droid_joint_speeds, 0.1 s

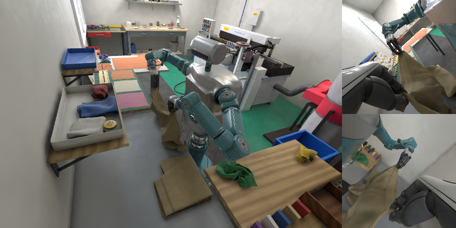R joints 109 80 -86 130 130 -54 -35, 352 -180 326, 5 29 -96, 18 94 29, 0, tips 14 36 125, 22 51 126, 3 52 126. L joints 67 62 -38 132 110 -65 -14, 353 132 325, 5 -29 -96, -17 94 -29, 0, tips 15 -40 125, 21 -52 126, 6 -48 126. Torso joints 307. Base. Camera 683 816 860, -35 -73 -59, -92 38 7

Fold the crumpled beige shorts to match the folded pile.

[0.06, -0.17, -0.60, -0.20, -0.10, 0.25, -0.36, 1.00, 0.000, 0.000, 0.000, 0.000, 0.000, 0.000, 0.000, 0.000, 0.000, -0.31, -0.07, -0.17, -0.18, -0.23, 0.12, -0.38, 1.00, 0.000, 0.000, 0.000, 0.000, 0.000, 0.000, 0.000, 0.000, 0.000, -0.010, 0.000, 0.000, 0.00]
